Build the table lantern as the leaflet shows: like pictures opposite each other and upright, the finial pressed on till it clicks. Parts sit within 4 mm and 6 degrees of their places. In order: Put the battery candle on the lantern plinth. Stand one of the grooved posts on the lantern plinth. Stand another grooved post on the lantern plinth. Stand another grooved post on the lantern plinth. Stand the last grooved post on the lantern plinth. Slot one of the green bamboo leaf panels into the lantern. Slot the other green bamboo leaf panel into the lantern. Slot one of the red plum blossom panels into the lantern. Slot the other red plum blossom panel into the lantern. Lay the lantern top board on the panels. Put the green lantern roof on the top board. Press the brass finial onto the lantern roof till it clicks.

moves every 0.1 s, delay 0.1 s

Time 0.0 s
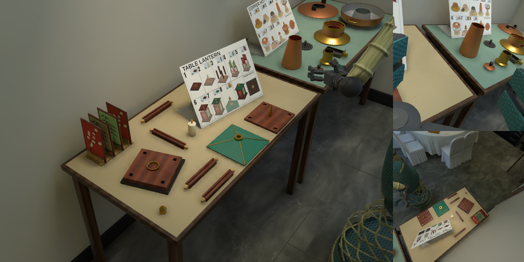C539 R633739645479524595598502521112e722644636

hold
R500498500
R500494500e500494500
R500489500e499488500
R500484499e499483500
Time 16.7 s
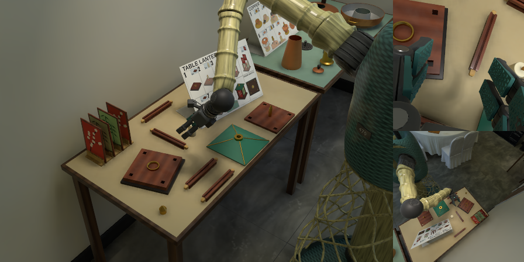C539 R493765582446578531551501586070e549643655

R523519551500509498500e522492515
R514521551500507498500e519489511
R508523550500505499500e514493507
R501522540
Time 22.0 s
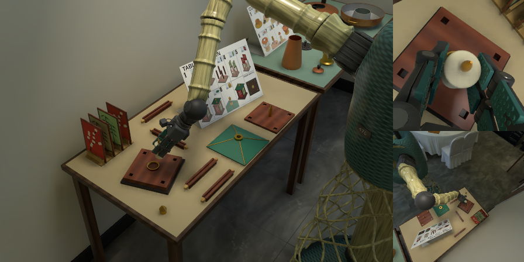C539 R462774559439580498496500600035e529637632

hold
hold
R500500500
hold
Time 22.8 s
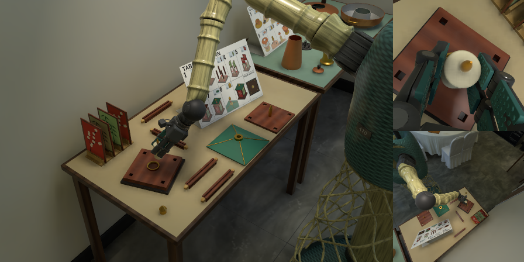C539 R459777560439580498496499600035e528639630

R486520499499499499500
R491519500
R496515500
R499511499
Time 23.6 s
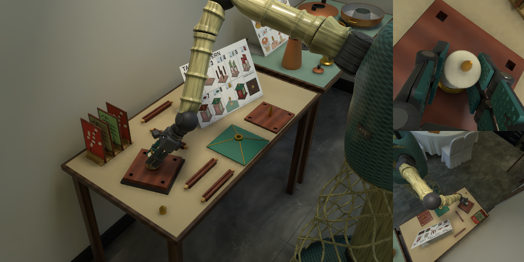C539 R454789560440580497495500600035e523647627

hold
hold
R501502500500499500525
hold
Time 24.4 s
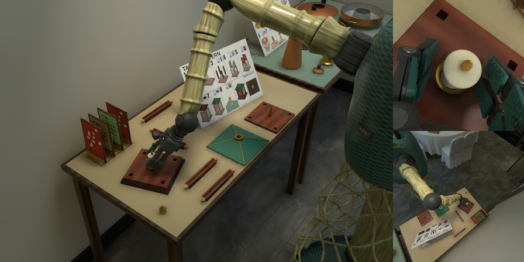C539 R454790560440580497495500600060e523648627

R506488500
R512478500500500500510e510482509
R518474501500497500500
R523477502500493500500
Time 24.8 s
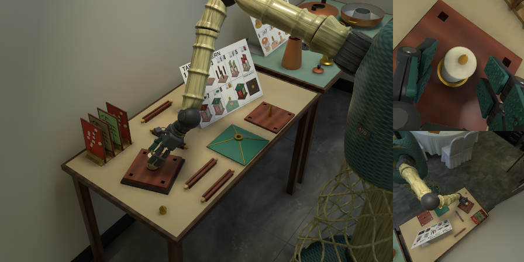C539 R459782560440580496493500600069e527643631

R530484503500484500500
R535492504501474500500
R535497504504468502500
R530499503508466504500e518489516
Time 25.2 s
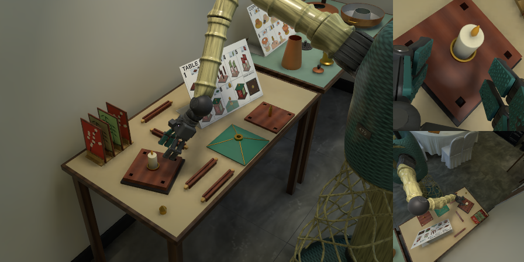C539 R473778562443579477460497591070e539640644

R523500501512464506500
R517500500516462509500
R514500501518462511500
R514500503518462512500
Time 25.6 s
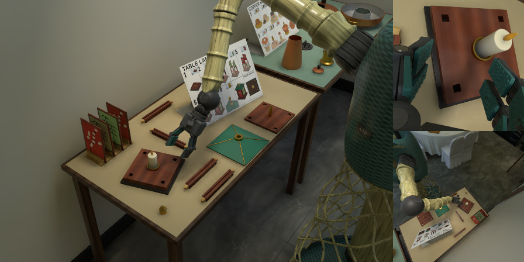C539 R481778562449579465420472553070e541633644

R514501502517462513500
R513501500517462514500
R513501499517462514500e498491493
R513502500516463514500e499492495
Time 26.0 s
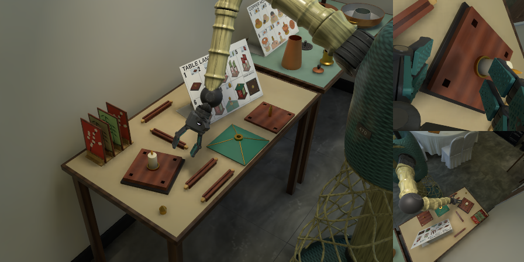C539 R487778563455579458415448492070e541629642

R513502501515463515500e500495497
R514502501515463517500e499495496
R515502501515463518500
R514502500516464519500
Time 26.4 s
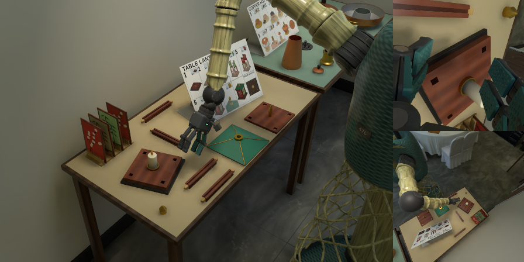C539 R493779564461578452451438439070e540626640

R514503500517465520500
R515504499517465520500
R515504499517465521500
R515505499516466521500
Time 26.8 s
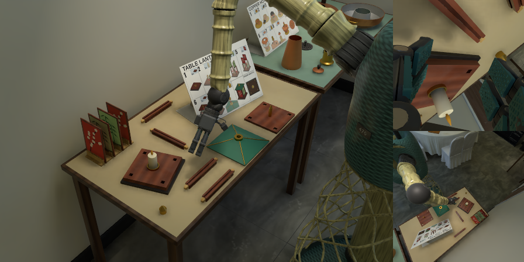C539 R499781564462578451510451413070e531620623

R514507499517466521500
R513508497517466521500
R512510496516468520500
R510512494514471518500
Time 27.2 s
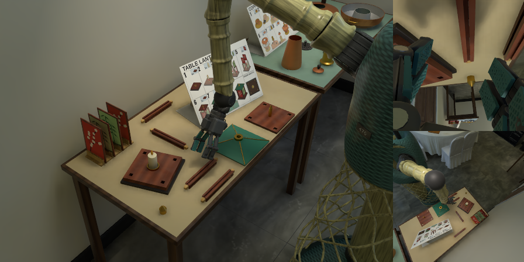C539 R505785563462578451564484425070e519619598

R506514493510480512500
R501514492505489506500
R499509495502496503500
hold
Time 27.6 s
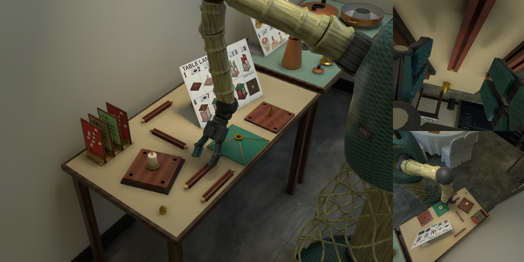C539 R506790560462578451579500439070e513625586

hold
hold
hold
hold
R497505494500499500478
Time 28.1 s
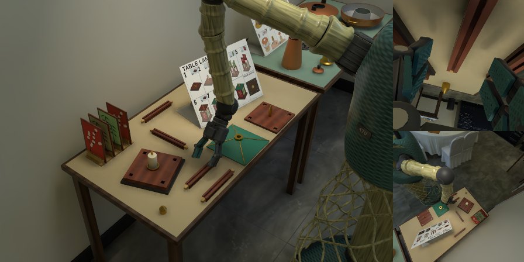C539 R506790560462578451579500438070e513625586

R493510488
R492514486
R492517488
R494516492
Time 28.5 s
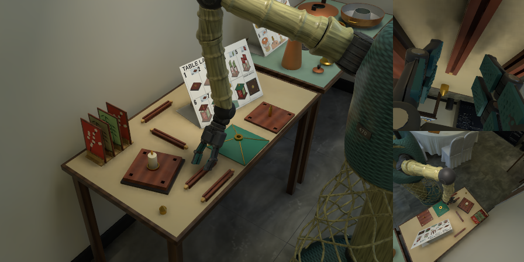C539 R503795555463578451579500439048e510631582

R496513494
R499507496
R500502498
hold
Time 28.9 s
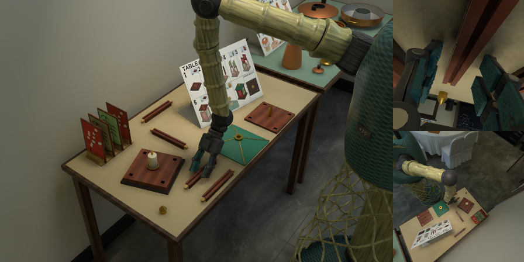C539 R502800553463578451579500439048e508635581

R500499500500500500460
R500499500500500500460
R500500500501500500460
R500500500501500500466
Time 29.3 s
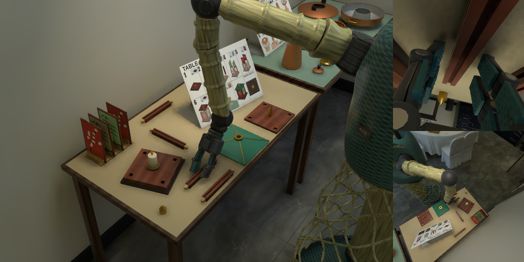C539 R502800553463579451579500439023e508635581

R500500500500500500500
hold
hold
hold
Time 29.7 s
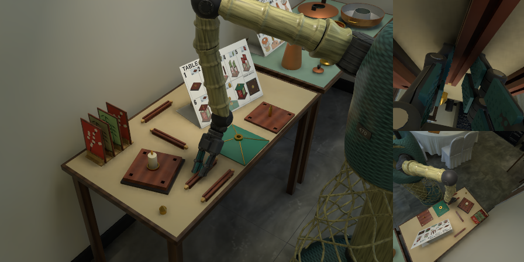C539 R502800554463579451579500439022e508635581

R500487499499502500500
R500475500498505498500
R498469501494516494500
R496470502489527490500
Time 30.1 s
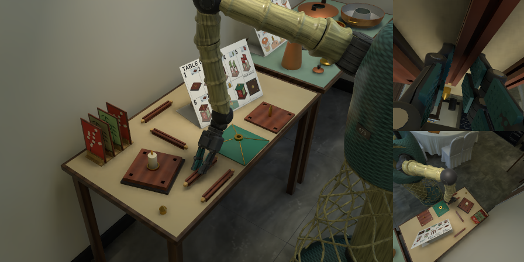C539 R501791554460578452571494430022e512626585

R494474503486534488500
R492478504483537488500
R491481504482537488500
R491482504481537488500
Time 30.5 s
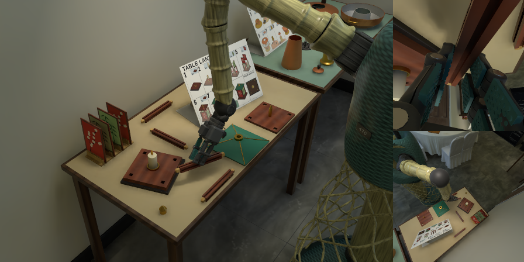C539 R498781555450576458523465409022e521620604

R490483505481537489500
R488483506480537491500
R487485506480537492500
R487486507479537492500
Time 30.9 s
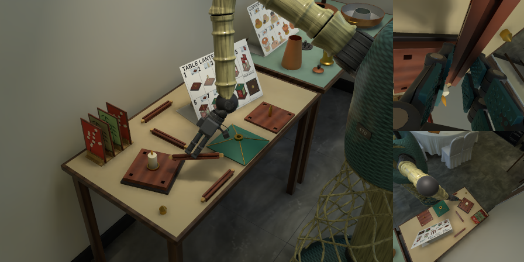C539 R493775558441573466473442423022e530620622

R486487507478536493500
R486487507478536494500
R485488507477536495500
R484489508477536496500
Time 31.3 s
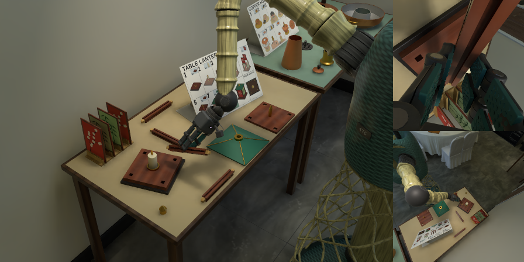C539 R487769561433571477435430471022e538627637

R484490508476536497500
R484491508476536498500
R484492508476535500500
R483493508476535501500e512539524
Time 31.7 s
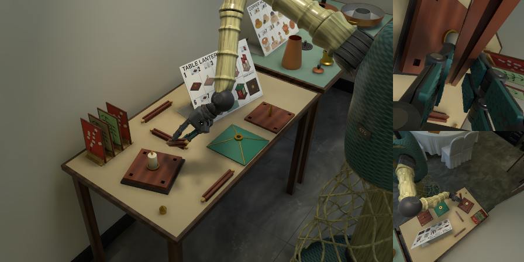C539 R479765565428568490433434535022e546641652

R483494509475535502500e508534517
R482495509475535503500e504530511
R482496509475534505500e499525504
R483496509475534506500
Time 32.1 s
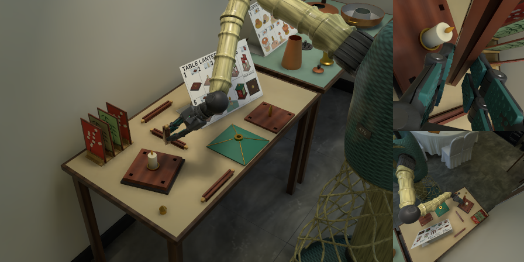C539 R471763569425566505468457584022e547654656

R481497509476534507500
R480500509477532507500
R477504510481526507500
R477509511486519506500
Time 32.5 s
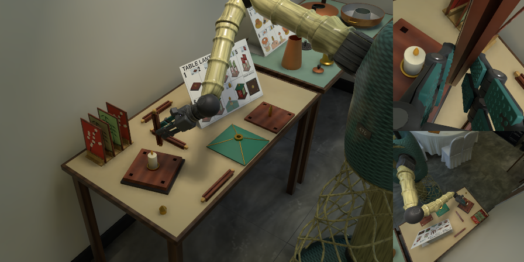C539 R463763573425563520517490598022e543659653

R485513508493510504500
R494516503498503501500
R500510500
R501503499500500500500
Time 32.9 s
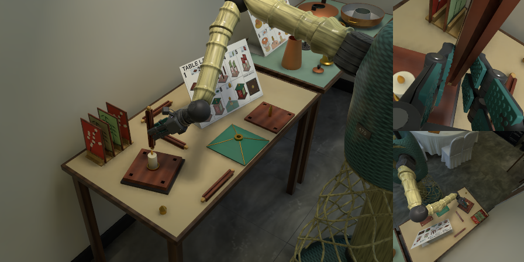C539 R457769576425562524530500595022e539660650

hold
hold
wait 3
R500499499
hold
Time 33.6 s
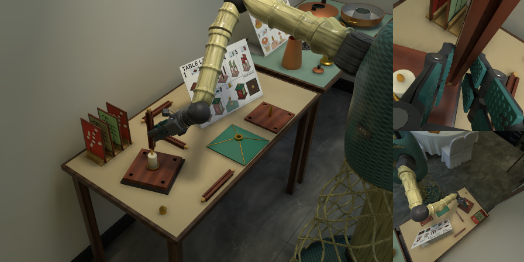C539 R457769576425562524530500595022e539660650

R501499499
R501499499
hold
R494501501
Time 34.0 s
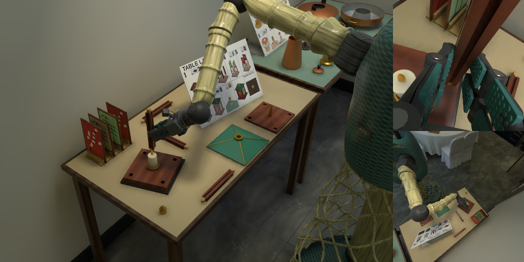C539 R457769576425562524530500595022e539660649

R484504505
R479507506
R480510506
R487512504
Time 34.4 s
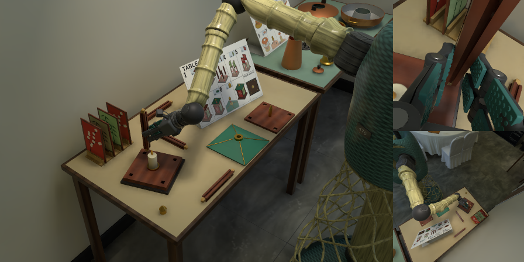C539 R449773578425562524530500595022e536660646

R496512501
R500510499
R501509499
R501507499
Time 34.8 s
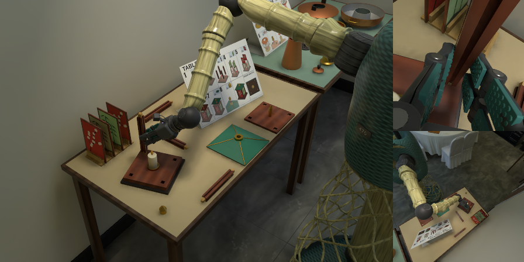C539 R448778579425562524530500595022e533662644

hold
hold
hold
R500499500500500500518
hold
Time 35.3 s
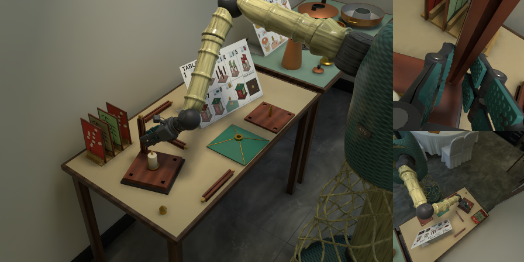C539 R448779579425562524530500595022e533662644

hold
R501500499
hold
hold
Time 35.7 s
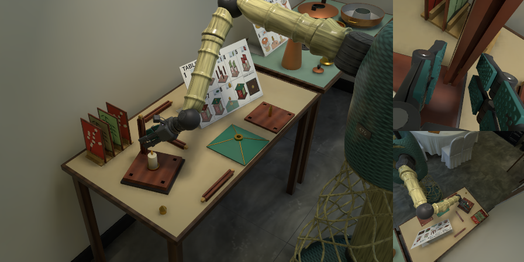C539 R448779579425562524530500595040e533662643

hold
R511491497
R521482494500500500530
R528479493501499499500
R531481496503496499500
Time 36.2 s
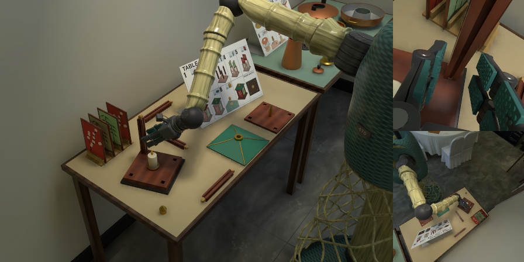C539 R454774577425562524530500595052e537661648

R536488501510486496500
R539494506518475493500
R535498507521471493500
R528500505522471494500
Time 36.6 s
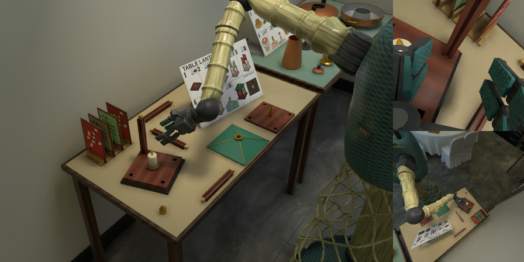C539 R469769578425564516504480598070e551662661

R521501503519474495500
R515501501514480497500
R513501501511484498500
R512501501511486498500
